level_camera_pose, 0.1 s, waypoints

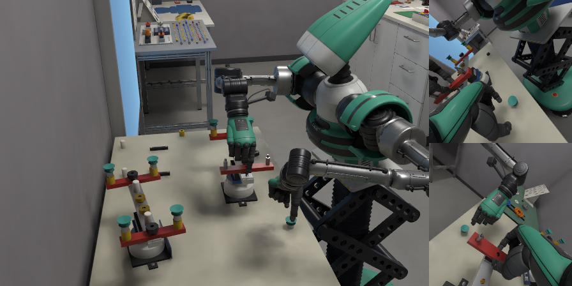R 74 615 1108, -1 100 -1, 15 -1 -99, 10, tips 16 29 124, 15 63 125, 7 44 63, -10 43 56, -22 42 51. L 183 699 1008, 0 100 0, 11 0 -99, 29, tips 15 -16 124, 15 -77 125, 7 -43 74, -10 -40 66, -21 -39 59. Base. Camera 786, -1 44 90, 100 3 0
R519654527499600499515499401010t500500500i500500500m500500500r500500500l500500500 L546675502500600500511500401029t500500500i500500500m500500500r500500500l500500500 B500500500

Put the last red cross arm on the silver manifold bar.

R519656527499600499515499401000t503526490i505473488l501499501 Lt500501500i500501500m500500499r500499499 B501500500
